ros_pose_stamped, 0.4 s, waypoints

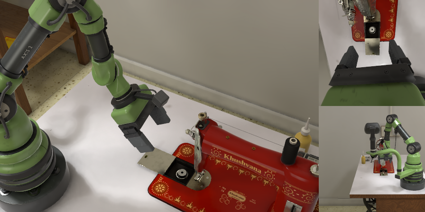R 298 -25 115, 43 -32 -85, -60 -80 0, 80. Camera 200 -637 799, 13 70 -70, 97 -23 -5
pose: {position: {x: 0.2981, y: -0.0250, z: 0.1152}, orientation: {x: 0.911, y: -0.305, z: 0.264, w: 0.088}}
gripper: {position: 0.0802}

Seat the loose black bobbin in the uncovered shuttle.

finished: true
